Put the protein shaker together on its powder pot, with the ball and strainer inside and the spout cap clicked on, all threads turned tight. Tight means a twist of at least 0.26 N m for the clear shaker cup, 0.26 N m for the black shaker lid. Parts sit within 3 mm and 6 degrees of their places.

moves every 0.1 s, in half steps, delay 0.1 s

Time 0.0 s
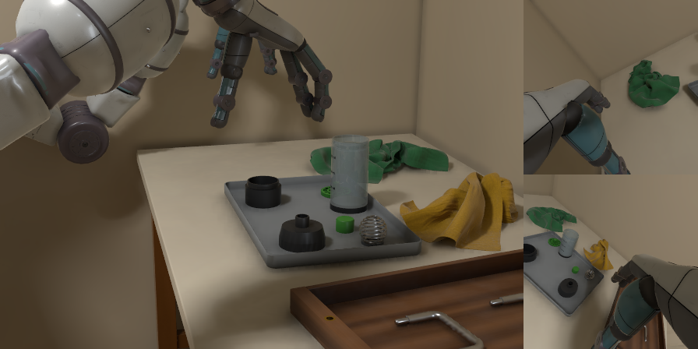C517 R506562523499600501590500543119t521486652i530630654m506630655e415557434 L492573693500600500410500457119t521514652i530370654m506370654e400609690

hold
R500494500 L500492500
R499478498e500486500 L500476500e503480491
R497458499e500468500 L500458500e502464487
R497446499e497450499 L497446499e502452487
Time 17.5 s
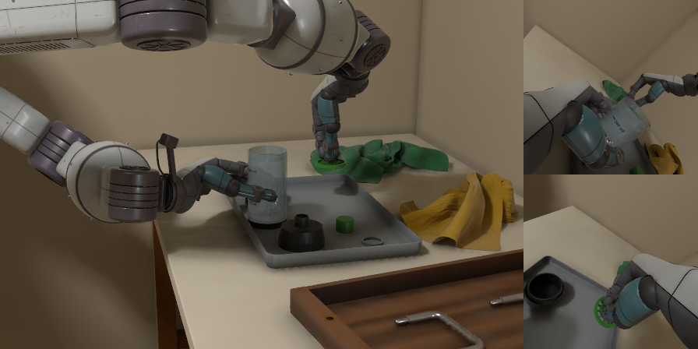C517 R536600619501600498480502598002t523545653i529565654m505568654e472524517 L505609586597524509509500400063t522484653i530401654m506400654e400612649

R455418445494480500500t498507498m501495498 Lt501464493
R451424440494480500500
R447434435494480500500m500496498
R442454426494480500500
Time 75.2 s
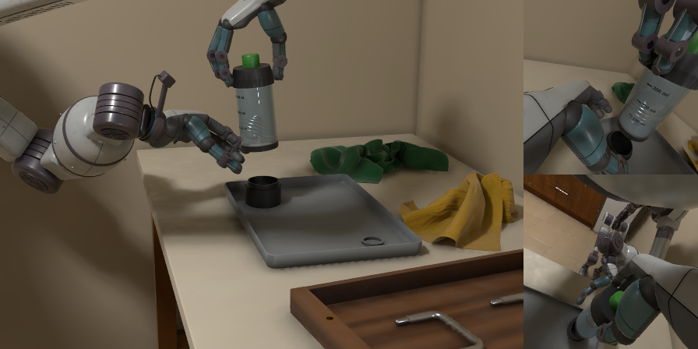C517 R500563612509600501401509489069t521513653i530602655m505602654e469504525 L492603615582557493492500400093t522499653i530385655m506386655e384621673

hold
hold
R500516500t504537494m501488498 L514518498
R499532498 L528536497
R501546497 L540554495e499506490
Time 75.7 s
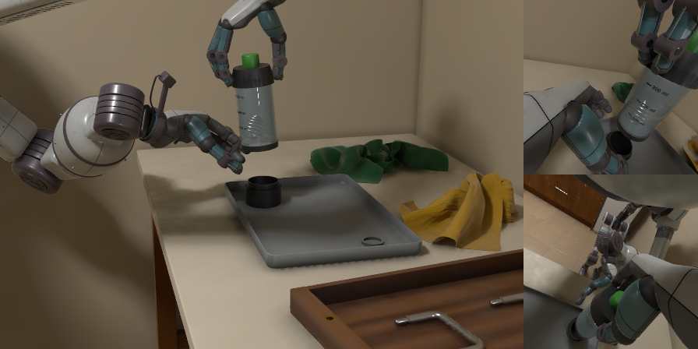C517 R500564612509600501401509489069t521513653i530602655m506602654e469505525 L493604615582557493492500400093t522499653i530385655m506386655e384622673

R503546497502500499500 L542556494e501502489
R501544497 L537550496e501504489
R499536498 L527538498e501504491
R497522499 L513522500
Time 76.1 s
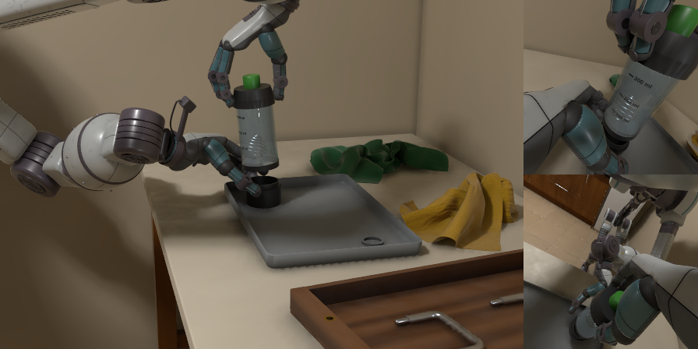C517 R500574611509600501401509489069t521513653i530602655m506602654e470510524 L502616614582558494492500400093t522499653i530385655m506386655e384623670

hold
hold
hold
hold
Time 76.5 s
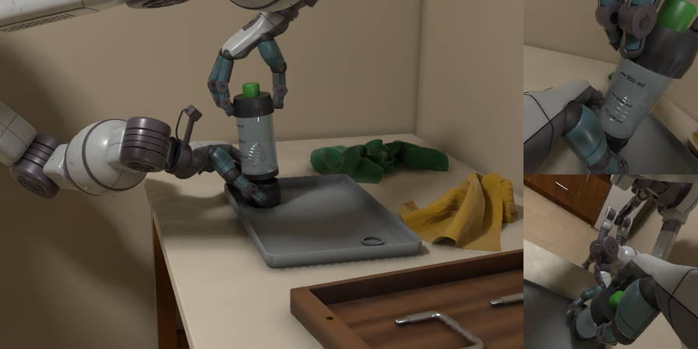C517 R500576611509600501401509489069t521513653i530602655m506602654e470510523 L503618614582557494492500400093t522499653i530385655m506386655e384623670

hold
hold
R501498497
hold
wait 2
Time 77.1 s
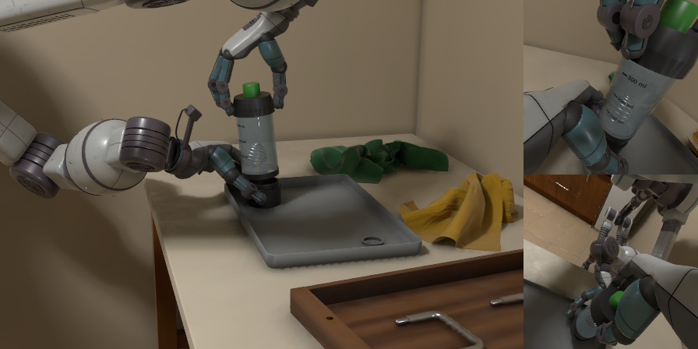C517 R500576611509600501401509489069t521513653i530602655m506602654e470510523 L503618614582557493492500400093t522499653i530385655m506386655e384623670

Lt500496501m500502500
Lt500493501i500503500m500505500
Lt499490500i500507500m500508500
Lt499489500i500510500m500510500
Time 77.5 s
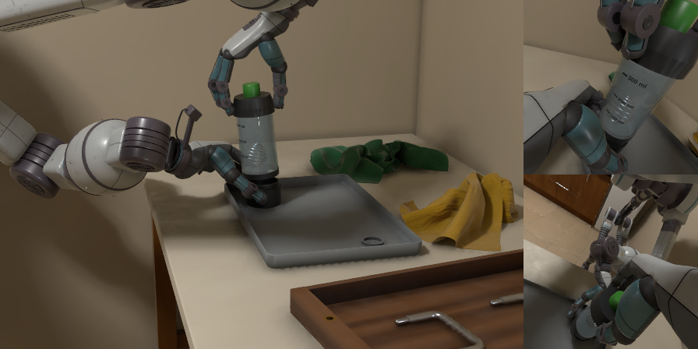C517 R500576611509600501401509489069t521513653i530602655m506602654e470510523 L503618614582557493492500400085t522494654i530387655m506389655e384623670

Lt500490500i500510500m500511500
Lt500490500i500510500m500511500
Lt500503500i500510500m500511500
Li500506500m500499500
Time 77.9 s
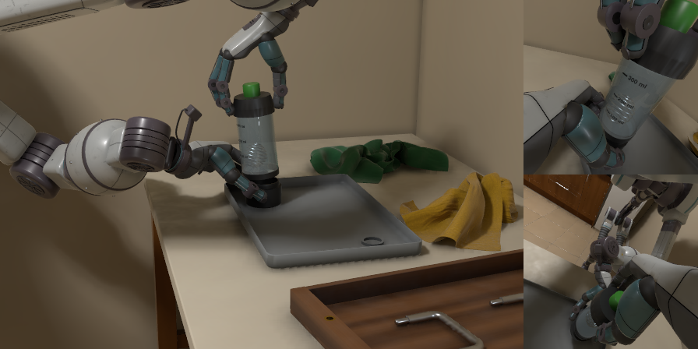C517 R500576611509600501401509489069t521513653i530602655m506602654e470510523 L503618614582557494492500400065t521487654i530401655m506401655e384623670

Lt501488499i500505499m500503499
Lt502471496i500509498m500505498
Lt502462493i500517497m501511497
Lt502466494i500519497
